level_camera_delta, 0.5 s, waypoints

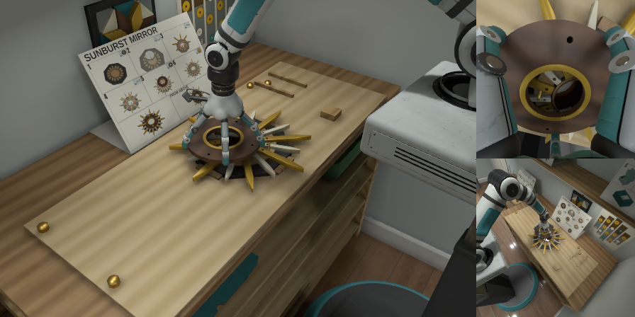R -35 673 937, -1 100 0, 92 1 38, 158, tips 0 -108 135, 102 -34 135, 62 85 136, -62 85 136, -101 -33 136. Base. Camera 743, 0 62 78, 100 -1 0

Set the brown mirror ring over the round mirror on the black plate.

R550502540501500499500t500513506i478507510m488483509r512483509l522507510 B500500500
